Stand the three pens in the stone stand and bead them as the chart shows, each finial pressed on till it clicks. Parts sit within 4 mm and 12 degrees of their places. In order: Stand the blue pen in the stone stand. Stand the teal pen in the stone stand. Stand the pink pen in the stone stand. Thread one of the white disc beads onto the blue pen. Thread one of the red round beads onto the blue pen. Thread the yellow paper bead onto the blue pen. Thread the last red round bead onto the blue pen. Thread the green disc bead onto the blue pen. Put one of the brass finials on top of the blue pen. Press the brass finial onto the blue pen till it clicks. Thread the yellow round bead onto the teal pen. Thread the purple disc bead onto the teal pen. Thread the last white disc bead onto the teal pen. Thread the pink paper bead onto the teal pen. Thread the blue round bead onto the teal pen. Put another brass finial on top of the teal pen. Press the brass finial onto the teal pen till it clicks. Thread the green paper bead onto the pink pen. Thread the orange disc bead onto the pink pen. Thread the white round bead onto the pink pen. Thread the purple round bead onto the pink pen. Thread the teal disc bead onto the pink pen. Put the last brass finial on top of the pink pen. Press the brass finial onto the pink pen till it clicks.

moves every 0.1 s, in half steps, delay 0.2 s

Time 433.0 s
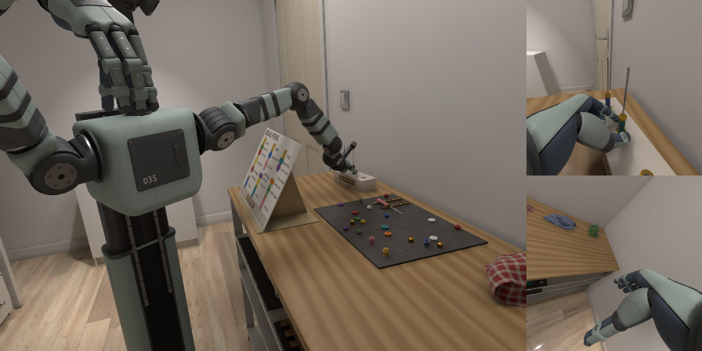C516 R469502342500600501570501429080t513490603i518589604m503590605r489590602e392470382 L588602592573563525532500405012t512478605i513443605m506463559r492467554e529517535

L496496500
L481492494m499500502
L466486487
L465480485502504505500m500500502
L473476482506510511500
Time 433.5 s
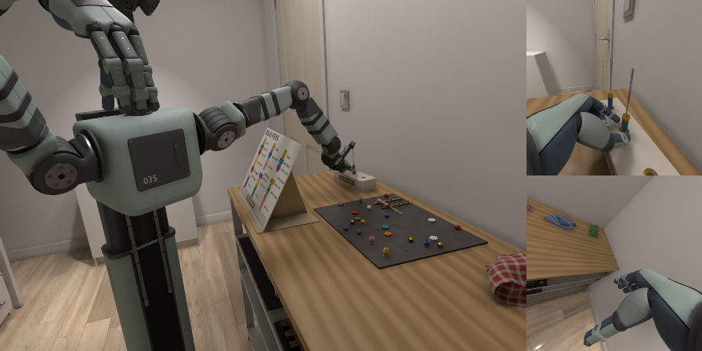C516 R469502342499600500570501429080t513490603i518589604m503590605r489590602e392470382 L584601591573563525532500405012t512478605i513444605m505464561r492467555e529514534

L480472476511516520500m500500501
L486468472513520525500
L491470465515522526500
L495476463515522526500
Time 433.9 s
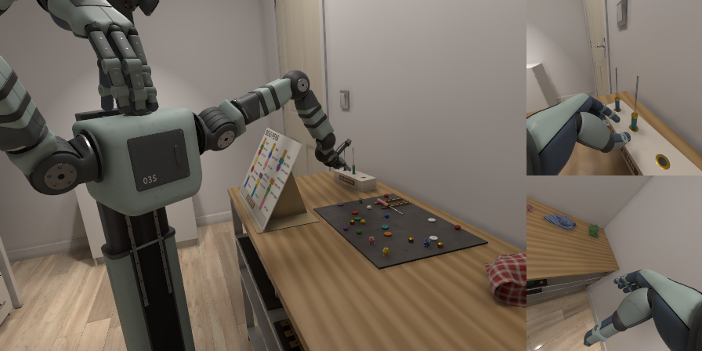C516 R469502342500600500570501429080t513490603i518589604m503590605r489590602e392470382 L580597587568570522523509403012t512478605i513444605m505464562r492467555e529509530

L500482461515522526500
L505488463515522526500
L507494464515522526500
L511496461514522528500e510494458
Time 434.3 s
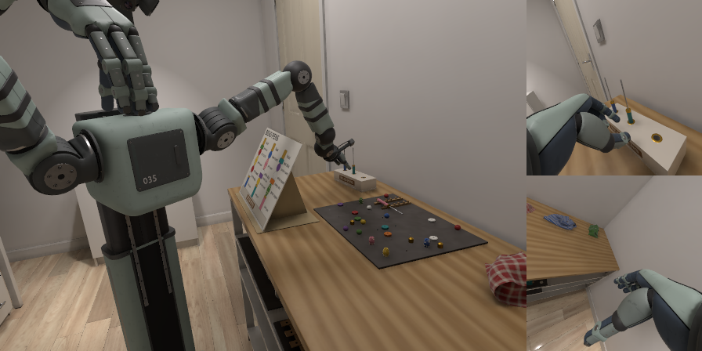C516 R469502342500600501570501429080t513490603i518589604m503590605r489590602e392470382 L580592579557580520503522403012t512478605i513444605m505464562r492467555e530502522

L512496459512522527500
L515498456513524525500
L515498456515522526500
L512498457515522526500
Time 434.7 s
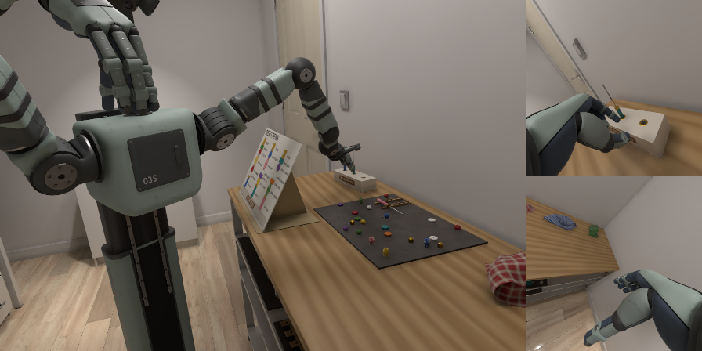C516 R469502342499600501570501429080t513490603i518589604m503590605r489590602e392471382 L582592570543588520482530406012t512478605i513444605m505464562r492467555e531500513

L514498458515522526500
L515500456513522525500
L515500456513522525500
L513500456515522526500
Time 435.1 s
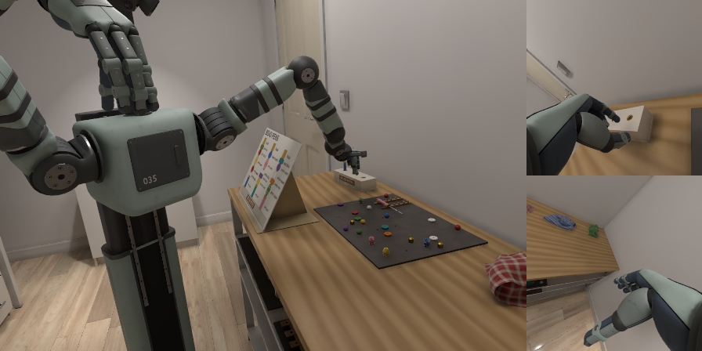C516 R469502342500600501570501429080t513490603i518589604m503590605r489590602e392470382 L586592560527593524457534416012t512478605i513444605m505464562r492467555e533499503

L513498456515522526500
L513498456515522526500
L515500456515524526500
L515500456513522525500
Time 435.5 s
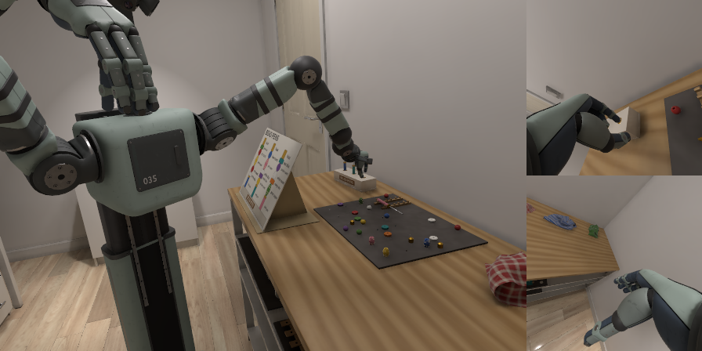C516 R469502342499600501570501429080t513490603i518589604m503590605r489590602e392470382 L589592552515594530440533427012t512478605i513444605m505464562r492467555e533500497

L513500456513522525500
L513500456515522526500
L514500454515522526500
L514500454515522526500
